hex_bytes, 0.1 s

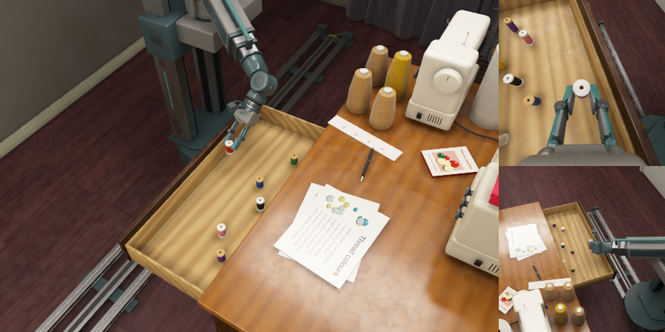R -119 1092 1055, -51 71 -48, -68 0 73, 25. Camera 1836, -4 75 66, 100 5 0

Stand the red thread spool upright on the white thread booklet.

8736E57CA84F8047BFE51
